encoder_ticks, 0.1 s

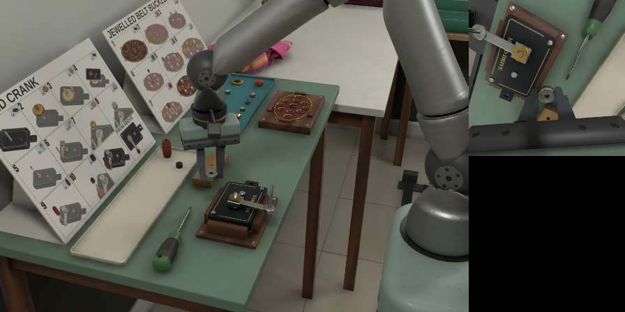R joints 16 21 28 109 -13 52 -104, 504 56 91, 1 0 -100, 85 53 0, 25. Torso joints 464. Camera 129 976 729, 28 -81 -52, -95 -32 -1
2235,2291,2371,3294,1899,2639,866,25,464

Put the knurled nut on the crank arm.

2274,2249,2445,3347,1898,2639,639,0,464
